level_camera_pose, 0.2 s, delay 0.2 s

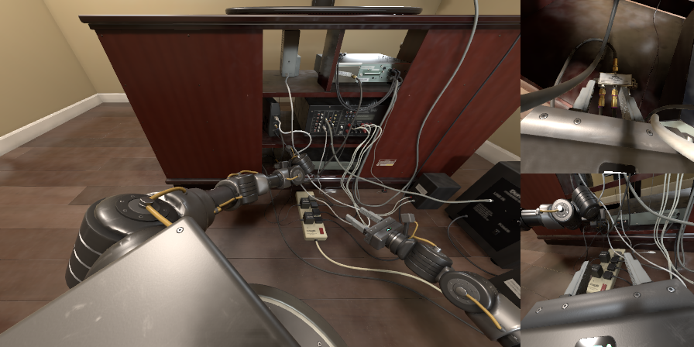R 344 520 368, -43 24 87, 90 0 44, 60. L 112 589 730, -35 61 71, 93 14 34, 44. Head 45 41. Camera 617, 0 66 75, 100 0 0
R586630342457524587590500544060 L528647433465561571593514534044 E500500

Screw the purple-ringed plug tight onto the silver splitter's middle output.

L528647433458559569591526533035 E501500
